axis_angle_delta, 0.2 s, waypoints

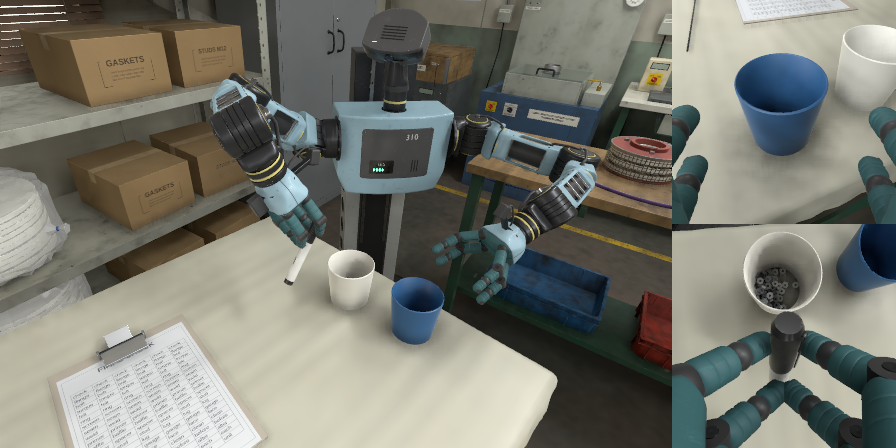R 523 -276 977, -11 40 -91, 85 51 12, 11, tips 18 -13 130, 19 14 130, -19 5 130, -19 -5 130. L 555 12 892, 25 -86 -44, -96 -28 0, 104, tips 19 60 131, 19 -60 131, -19 -60 131, -19 60 132. Camera 1084 -307 1355, -83 12 -54, 13 99 2

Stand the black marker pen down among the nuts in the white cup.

right position: -2.4 5.6 1.6; rotation: 0.89 0.45 0.00 13.0; gripper: 0.0; thumb: 0.0 2.2 -1.1; index: 0.0 -3.2 -1.9; middle: 0.0 -3.2 -2.4; ring: 0.0 3.2 -2.4
left position: 0.0 0.0 0.0; rotation: 0.30 -0.35 -0.89 0.6; gripper: 10.4; thumb: 0.0 0.1 0.0; index: 0.0 -0.1 0.0; middle: 0.0 0.0 0.0; ring: 0.0 0.0 0.0
